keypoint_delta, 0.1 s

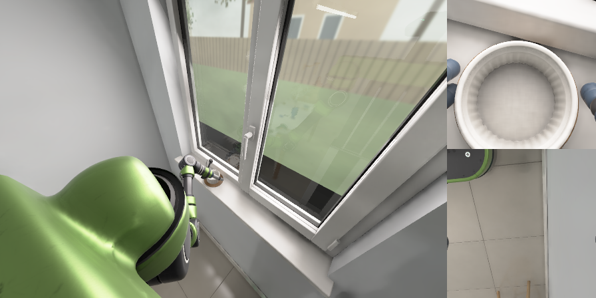R 390 1000 -8, 0 100 0, 70 0 71, 126, tips 0 -75 146, 12 74 147, -12 74 147. L -62 737 665, 35 79 50, 83 0 -56, 105, tips 0 62 145, 12 -60 146, -12 -61 146. Head 45 38. Camera 1803, 0 61 79, 100 0 0

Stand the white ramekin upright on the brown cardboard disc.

R500500500500500500500500500 L489479491511491503504493508t500501500i500499500m500500500
